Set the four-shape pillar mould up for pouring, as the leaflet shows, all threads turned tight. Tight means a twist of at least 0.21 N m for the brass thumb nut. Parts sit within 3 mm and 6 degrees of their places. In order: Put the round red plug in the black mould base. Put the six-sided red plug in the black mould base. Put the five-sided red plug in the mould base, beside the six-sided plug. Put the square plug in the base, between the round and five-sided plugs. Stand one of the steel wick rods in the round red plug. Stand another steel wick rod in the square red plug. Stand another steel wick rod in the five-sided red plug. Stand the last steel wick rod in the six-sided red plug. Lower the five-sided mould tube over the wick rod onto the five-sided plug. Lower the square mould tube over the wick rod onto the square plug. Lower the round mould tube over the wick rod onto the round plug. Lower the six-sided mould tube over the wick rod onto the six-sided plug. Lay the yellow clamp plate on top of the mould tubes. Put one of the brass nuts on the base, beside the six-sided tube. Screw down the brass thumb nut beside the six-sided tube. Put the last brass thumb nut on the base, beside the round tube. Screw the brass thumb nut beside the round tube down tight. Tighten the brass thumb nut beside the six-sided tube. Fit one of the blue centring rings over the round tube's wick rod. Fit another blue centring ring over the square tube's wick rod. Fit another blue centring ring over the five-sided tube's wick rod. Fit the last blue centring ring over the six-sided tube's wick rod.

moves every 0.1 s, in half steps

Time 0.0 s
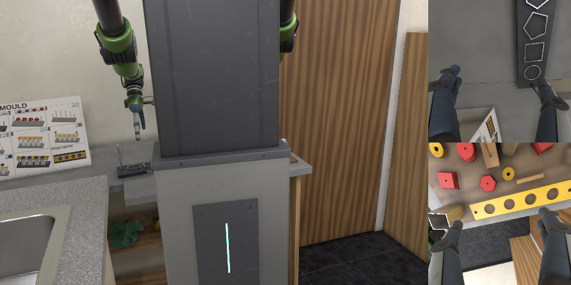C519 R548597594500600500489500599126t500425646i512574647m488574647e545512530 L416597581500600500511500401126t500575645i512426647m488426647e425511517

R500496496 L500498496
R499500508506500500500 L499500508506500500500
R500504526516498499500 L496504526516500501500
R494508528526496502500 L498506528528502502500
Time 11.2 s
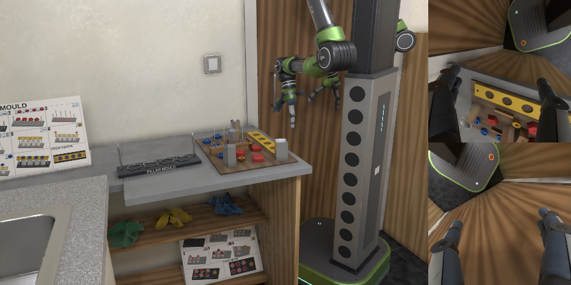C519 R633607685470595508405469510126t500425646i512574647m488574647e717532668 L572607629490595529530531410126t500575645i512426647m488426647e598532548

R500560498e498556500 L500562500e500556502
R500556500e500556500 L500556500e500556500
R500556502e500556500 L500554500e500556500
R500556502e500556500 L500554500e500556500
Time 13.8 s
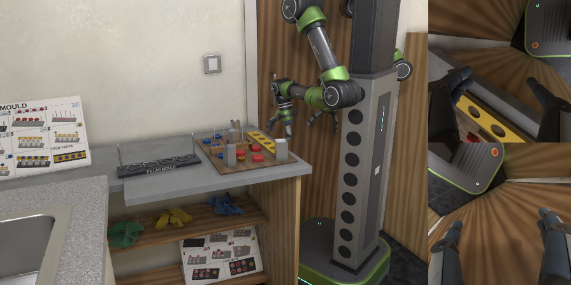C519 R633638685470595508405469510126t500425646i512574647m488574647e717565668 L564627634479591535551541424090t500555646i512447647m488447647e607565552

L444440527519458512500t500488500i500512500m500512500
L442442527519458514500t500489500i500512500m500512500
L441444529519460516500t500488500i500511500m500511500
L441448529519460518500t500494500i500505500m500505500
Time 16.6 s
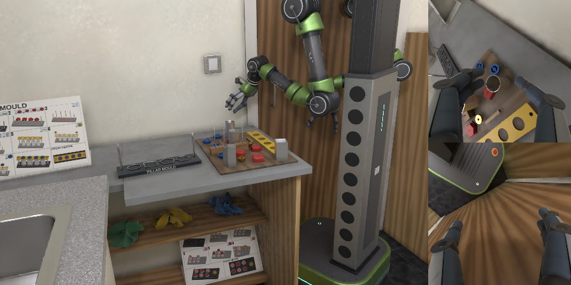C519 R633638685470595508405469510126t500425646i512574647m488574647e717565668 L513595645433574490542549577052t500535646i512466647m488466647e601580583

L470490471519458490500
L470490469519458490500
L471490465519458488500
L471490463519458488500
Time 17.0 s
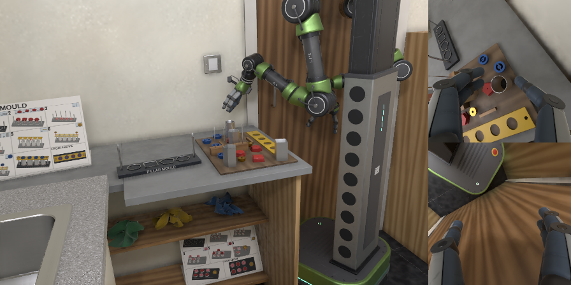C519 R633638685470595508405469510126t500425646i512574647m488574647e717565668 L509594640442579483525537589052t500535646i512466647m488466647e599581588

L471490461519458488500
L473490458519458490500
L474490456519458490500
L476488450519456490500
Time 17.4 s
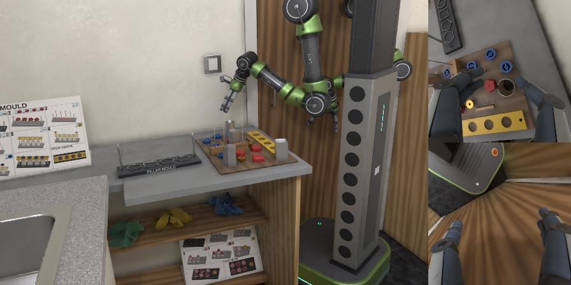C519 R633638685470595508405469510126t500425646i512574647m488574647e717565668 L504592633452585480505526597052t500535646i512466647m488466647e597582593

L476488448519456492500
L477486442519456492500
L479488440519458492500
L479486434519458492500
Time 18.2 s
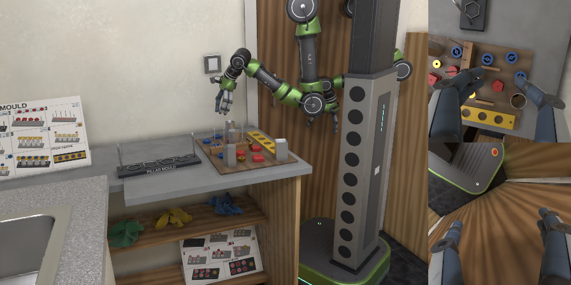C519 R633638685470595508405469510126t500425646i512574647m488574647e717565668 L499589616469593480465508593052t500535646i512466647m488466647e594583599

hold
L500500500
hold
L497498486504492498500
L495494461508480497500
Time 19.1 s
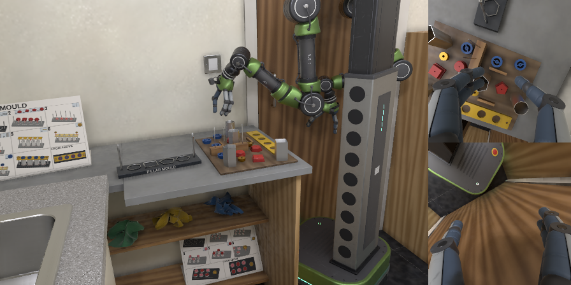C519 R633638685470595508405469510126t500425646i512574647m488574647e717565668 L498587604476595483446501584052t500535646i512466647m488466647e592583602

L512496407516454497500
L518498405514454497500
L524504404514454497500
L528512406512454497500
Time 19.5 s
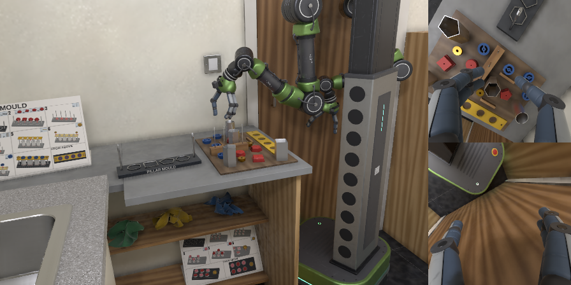C519 R633638685470595508405469510126t500425646i512574647m488574647e717565668 L501587589481597487426495567052t500535646i512466647m488466647e592583605

L533522412512454497500
L536534423512454495500
L539550437513456493500
L538568453513456491500
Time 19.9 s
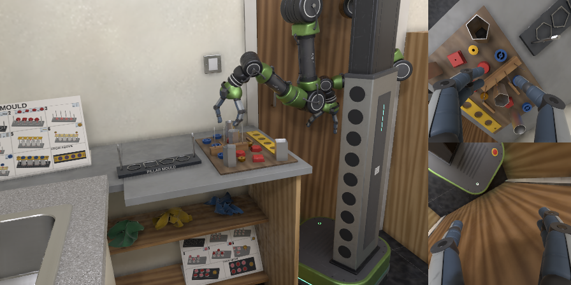C519 R633638685470595508405469510126t500425646i512574647m488574647e717565668 L506592576486599490411492545052t500535646i512466647m488466647e594582609

L538586473513458487500
L537602491515460485500
L534602507513464485500
L527592512511472487500
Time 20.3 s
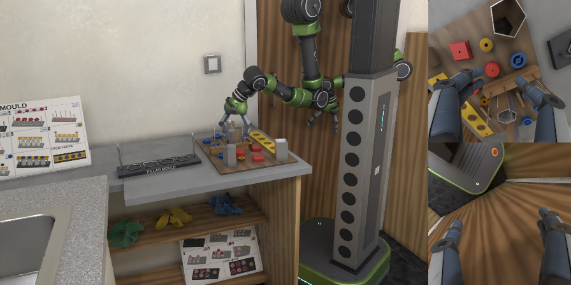C519 R633638685470595508405469510126t500425646i512574647m488574647e717565668 L512605573494600496404495526052t500535646i512466647m488466647e601581614

L521566514507480491500
L511538509
hold
hold
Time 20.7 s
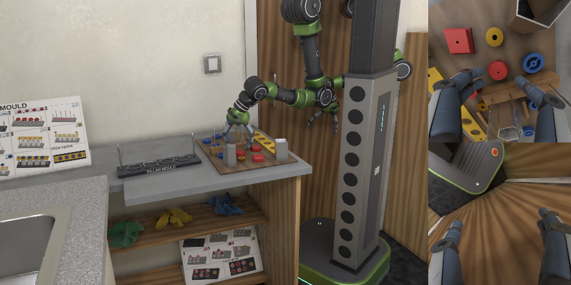C519 R633638685470595508405469510126t500425646i512574647m488574647e717565668 L515615575500600500401500515052t500535646i512466647m488466647e605579615

hold
hold
L500516498500500498500t500498500i500501500m500501500
L502530496t500492498i500506499m500506499
L502540496t500497500i500502500m500502500
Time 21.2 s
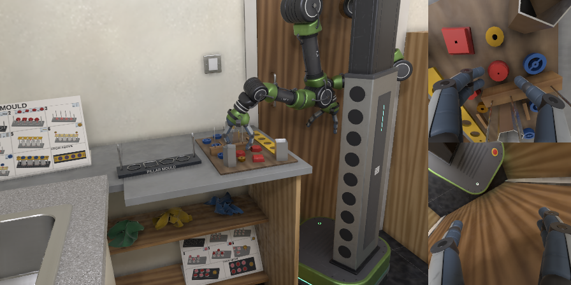C519 R633638685470595508405469510126t500425646i512574647m488574647e717565668 L515617575500600500401500515051t500534646i512466647m488466647e605579615

L502538496t500491498i500507499m500507499
L500526498t500502501i500500501m500500501
Lt500502501
hold
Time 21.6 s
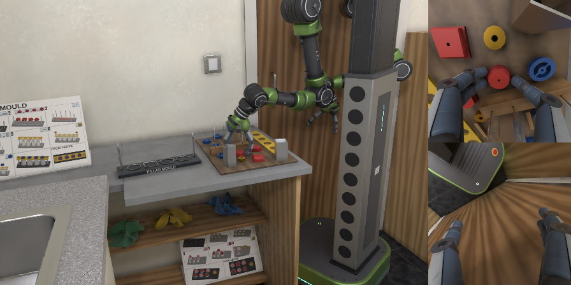C519 R633638685470595508405469510126t500425646i512574647m488574647e717565668 L515622574501600500401501515043t500530645i512470647m488470647e605579616

Li500499500m500499500
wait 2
Lt500494500i500505500m500505500
hold
Li500505500m500505500
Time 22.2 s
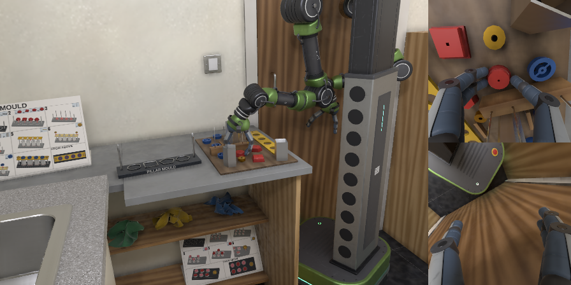C519 R633638685470595508405469510126t500425646i512574647m488574647e717565668 L515622574501600500401501515037t500527646i512473647m488473647e605579616

Lt500494500i500505500m500505500
Lt500499500i500506500m500506500
Lt500498499i500501499m500501499
Lt500494498i500504499m500504499
Lt500491497
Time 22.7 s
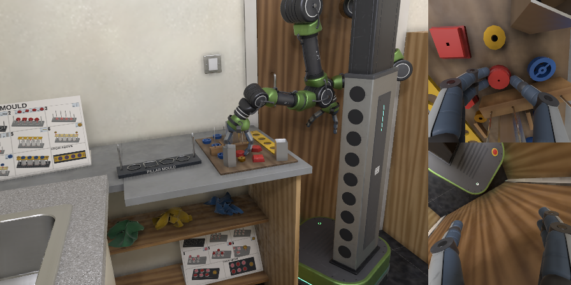C519 R633638685470595508405469510126t500425646i512574647m488574647e717565668 L515622574501600500401501515034t500525645i512475647m488475647e605579616

Li500505499m500505499
Lt500492498i500507498m500507498
L500494500t500492498i500508498m500508498
L500484500t500491498
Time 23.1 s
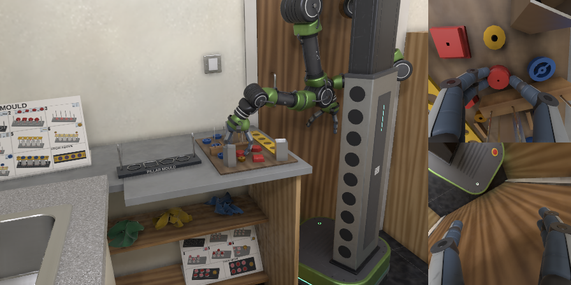C519 R633638685470595508405469510126t500425646i512574647m488574647e717565668 L515622574501600500401501515032t500524645i512475647m488475647e605579616

L484468495t500490498i500509498m500509498
L457450484502502500500
L426440474504504502500
L401434464t500489497
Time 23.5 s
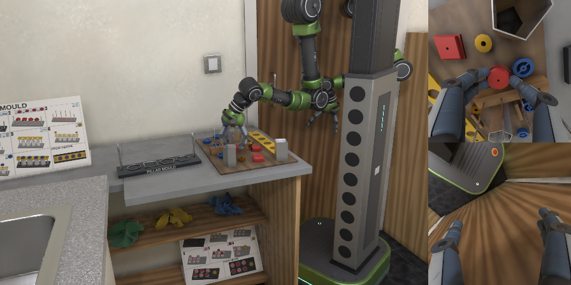C519 R633638685470595508405469510126t500425646i512574647m488574647e717565668 L508614572500600501401500516032t500524645i512476647m488476647e599581612

L383442460502504500500
L371458459500504498500
L365476461498504496500
L361490462496504496500
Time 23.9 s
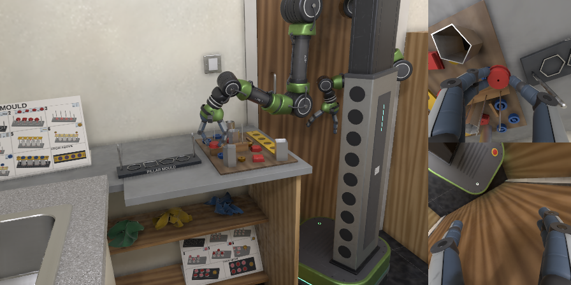C519 R633638684470595508405469510126t500425646i512574647m488574647e717565668 L487608565501600501402501518031t500524645i512476647m488475647e578583600

L360500464496504498500
L360506466498506500500
L360514470
L360518472500506502500
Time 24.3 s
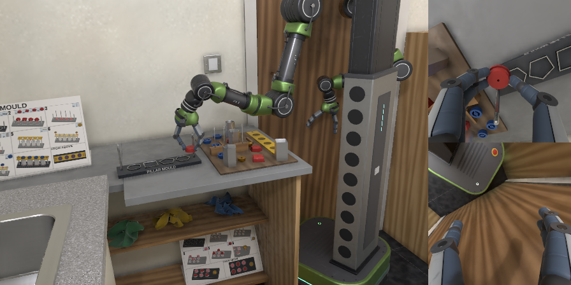C519 R633638685470595508405469510126t500425646i512574647m488574647e717565668 L464609559503600500402503521031t500524645i512476647m488475647e557580590

L360524474500506502500
L359524478502506502500
L359524480
L359522482
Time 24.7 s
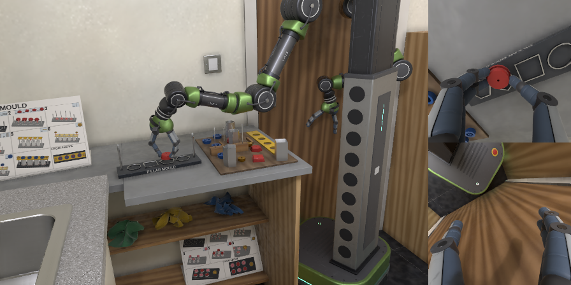C519 R633638684470595508405469510126t500425646i512574647m488574647e717565668 L444613556503600501403503524031t500524645i512476647m488475647e538571584

L361520484500502504500
L365518487498500506500
L376514492
L396510495
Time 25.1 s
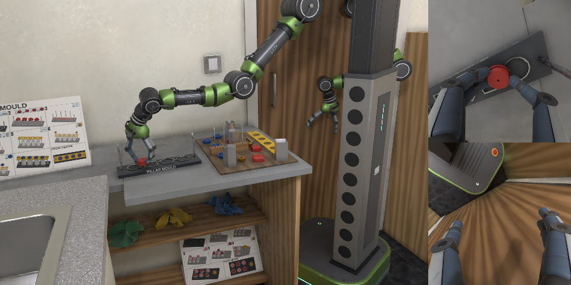C519 R633638684470595508405469510126t500425646i512574647m488574647e717565668 L419617554502600500403502524031t500524645i512476647m488475647e518556579

L428504498
hold
L488500499
hold
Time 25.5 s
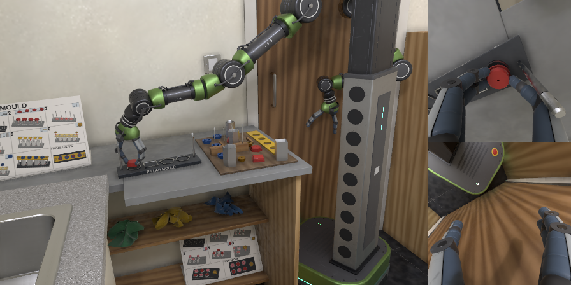C519 R633638685470595508405469510126t500425646i512574647m488574647e717565668 L412617553502600500403502524031t500524645i512476647m488475647e508544577

hold
L502498500500500502500
hold
L504502498
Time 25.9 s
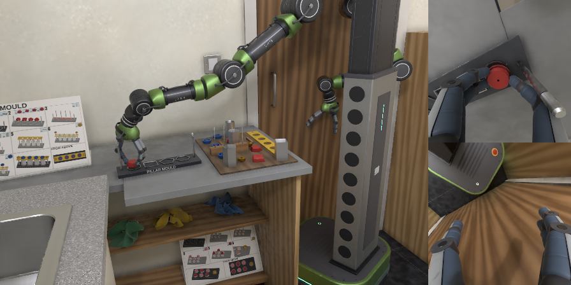C519 R633638685470595508405469510126t500425646i512574647m488574647e717565668 L412618554501600500403501524031t500524645i512476647m488475647e509544577

L508506497502500500500
L508508497
L506510499
L504510498
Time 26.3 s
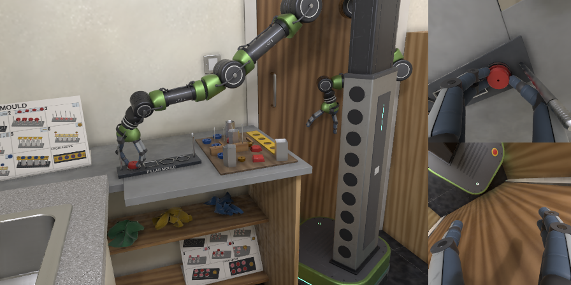C519 R633638684470595508405469510126t500425646i512574647m488574647e717565668 L412619553501600501403501524031t500524645i512476647m488475647e509544576

L504512500
L504510500
L502498500
hold
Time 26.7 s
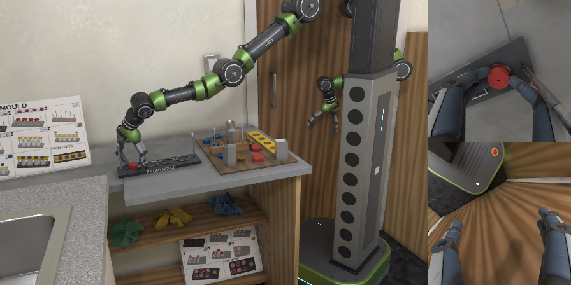C519 R633638685470595508405469510126t500425646i512574647m488574647e717565668 L412620553501600500403501524031t500524645i512476646m488476647e508543576

hold
hold
hold
Lt500490497m500510497
L504498502t500492498i500507498m500508498
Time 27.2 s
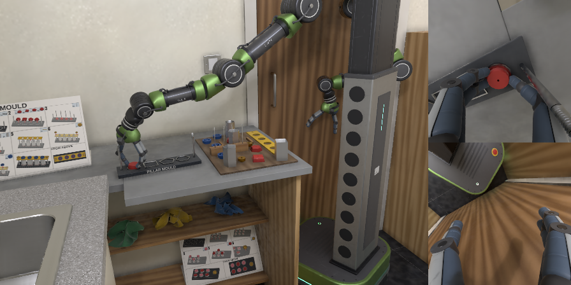C519 R633638685470595508405469510126t500425646i512574647m488574647e717565668 L412620553501600501403501524031t500524645i512476647m488475647e508543576

Lt500497499i500503499m500503499
Lt500501500i500499500m500499500
Lt500502500i500498500m500498500
Lt500503500i500497500m500496500
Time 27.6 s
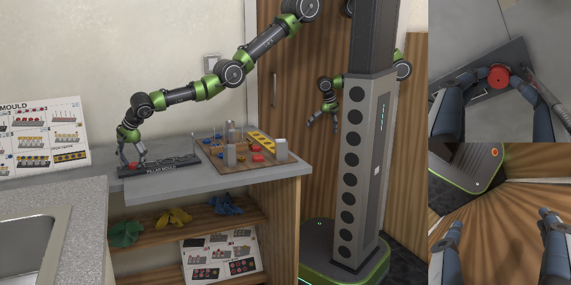C519 R633638684470595508405469510126t500425646i512574647m488574647e717565668 L412620553501600501403501524035t500526646i512474647m488474647e509544576

Lt500504500i500496500m500495500
Lt500510500i500488500m500488500
Lt500509500i500487500m500490500
Li500493500m500495500
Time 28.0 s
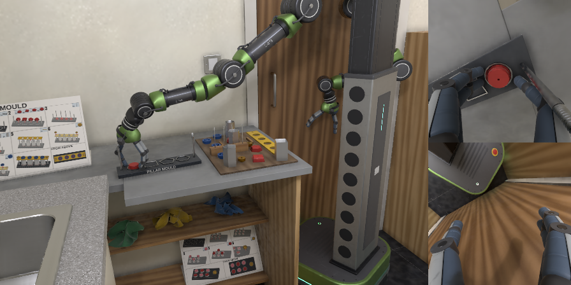C519 R633638685470595508405469510126t500425646i512574647m488574647e717565668 L412620553501600501403501524054t500535646i512463647m488465647e509544576

Li500499500
L502494500
L502478500
L506458500i500501500
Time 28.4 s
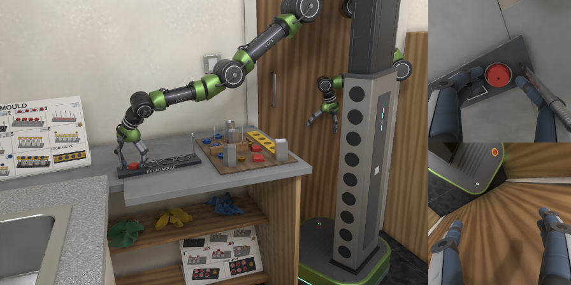C519 R633638685470595508405469510126t500425646i512574647m488574647e717565668 L412619553501600501403501524055t500536646i512464647m488464647e509544576

L526440504502504504500
L555434511503508508500
L587430519507514513500
L608424525507518517500
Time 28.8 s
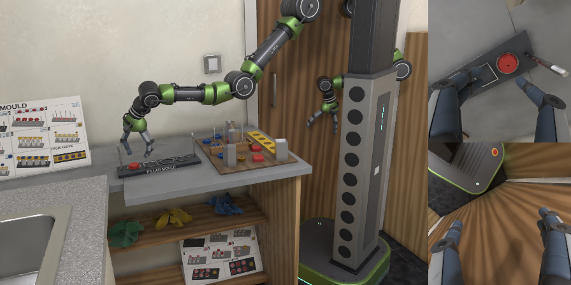C519 R633638685470595508405469510126t500425646i512574647m488574647e717565668 L420608555496600503404495528055t500536646i512464647m488464647e518556578

L622426530509520517500
L630432533508522519500
L636448533504524518500
L638462533496524520500
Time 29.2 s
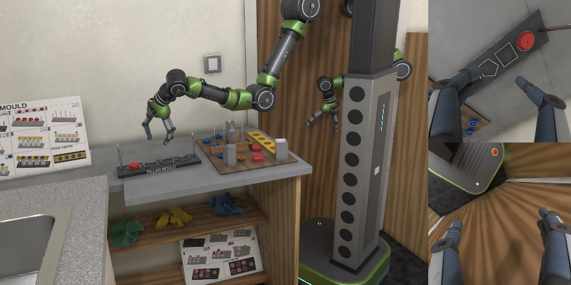C519 R633638684470595508405469510126t500425646i512574647m488574647e717565668 L441598560485599507409484539055t500536646i512464647m488464647e537571582

L642478536490524521500
L643490538486524523500
L645496540484524523500
L643500542484524523500
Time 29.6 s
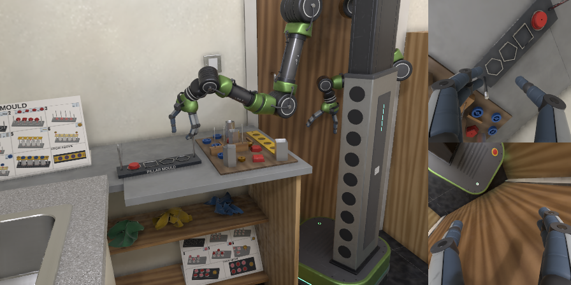C519 R633638684470595508405469510126t500425646i512574647m488574647e717565668 L460596565474597502417477551055t500536646i512464647m488464647e560580591

L643498546486526519500
L639494548491528517500
L636488551493528513500
L634484555495530512500
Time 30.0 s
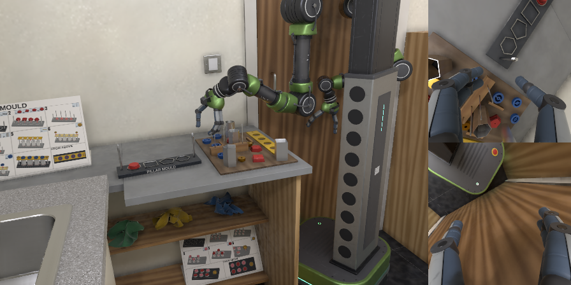C519 R633638685470595508405469510126t500425646i512574647m488574647e717565668 L485595574463593501430472565055t500536646i512464647m488464647e582583602

L632482559495530510500
L629484561495532510500
L630494557495534510500
L630510551495536508500
